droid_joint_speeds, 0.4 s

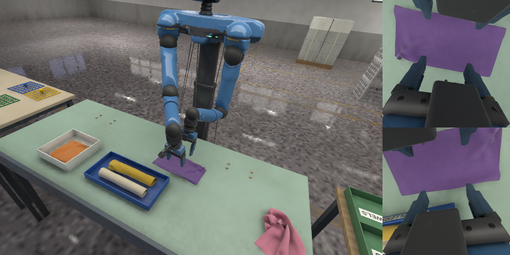R joints -33 48 43 5 -99 -142, 556 120 95, -16 0 -99, 7 100 -1, 77. L joints -16 -2 118 -5 -100 10, 462 125 93, 29 0 -96, -7 -100 -2, 77. Torso joints 699. Base. Camera 1186 446 824, -75 -31 -58, -43 90 8

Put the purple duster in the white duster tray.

[0.00, -0.01, 0.05, 0.00, -0.04, 0.00, 0.18, 0.00, 0.01, 0.02, 0.00, -0.04, 0.00, 0.18, -0.084, 0.000, 0.000, 0.000]
